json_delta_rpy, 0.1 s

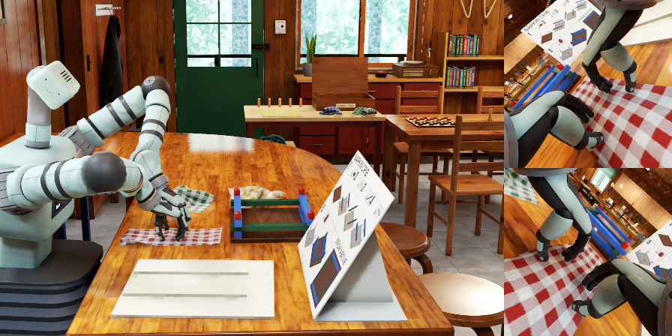R 425 -53 1018, -3 10 -99, 96 29 0, 29, tips 13 19 104, 18 60 105, 4 60 105. L 422 26 1017, -3 -10 -99, -96 27 0, 29, tips 13 -19 104, 18 -60 106, 3 -60 105. Base. Camera 695 -1695 1626, -3 97 -24, 100 3 0

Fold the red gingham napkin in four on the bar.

{"right": {"position": {"x": -0.2, "y": -0.1, "z": -0.7}}, "left": {"position": {"x": -0.2, "y": -0.1, "z": -0.7}}}
